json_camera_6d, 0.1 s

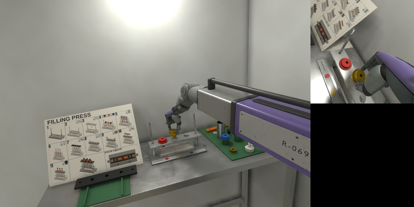R 91 128 835, 13 95 29, -63 -15 76, 11, tips 15 27 122, 15 74 123, 7 33 70, -8 28 64, -17 31 57. Base. Camera 1366, -14 -95 -29
{"arm": {"position": [0.091, 0.128, 0.835], "rotation": [-0.763, 0.288, -0.579, -0.633, -0.147, 0.760], "gripper": 0.011, "thumb": [0.015, 0.027, 0.122], "index": [0.015, 0.074, 0.123], "middle": [0.007, 0.033, 0.070], "ring": [-0.008, 0.028, 0.064], "little": [-0.017, 0.031, 0.057]}, "base": [0.000, 0.000, 0.000]}

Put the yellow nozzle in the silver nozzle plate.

{"arm": {"position": [0.092, 0.136, 0.836], "rotation": [-0.763, 0.288, -0.579, -0.633, -0.147, 0.760], "gripper": 0.000, "thumb": [0.017, 0.042, 0.118], "index": [0.017, 0.060, 0.121], "middle": [0.007, 0.033, 0.070], "ring": [-0.008, 0.029, 0.063], "little": [-0.016, 0.031, 0.057]}, "base": [0.000, 0.000, 0.000]}
